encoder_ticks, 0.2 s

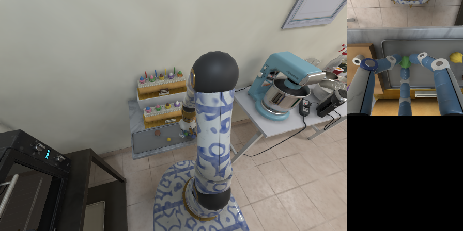R joints 1 23 -7 131 5 27 -72, 395 -44 37, -1 0 -100, 50 86 -1, 18, tips 0 -16 146, 15 9 146, -15 9 146. Torso joints 525. Base. Head -14 51. Camera 14 132 724, 61 -16 -78, -25 -97 0
2062,2306,1971,3540,2108,2353,1229,18,0,-16,146,15,9,146,-15,9,146,525,0,0,2048,1885,2630

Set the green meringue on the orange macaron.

2070,2282,1963,3461,2094,2456,1229,3,0,-12,145,10,5,144,-10,5,144,525,0,0,2048,1887,2629
